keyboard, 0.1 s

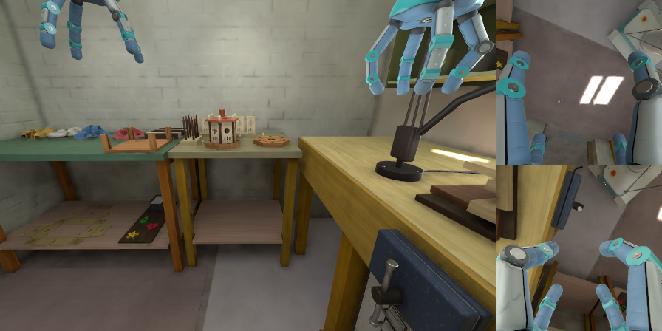R 225 -13 289, 0 100 -1, -92 0 39, 64, tips 0 -39 123, 38 0 123, 0 39 123, -39 0 123. L -254 -75 386, -1 100 0, 92 1 -39, 126, tips 0 73 123, 73 0 123, 0 -73 123, -73 0 123. Base. Head 23 20. Camera 264, 0 34 94, 100 0 0

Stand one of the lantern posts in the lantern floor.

R> a1 f1 s1 L> a1 B 17 -3 3.2
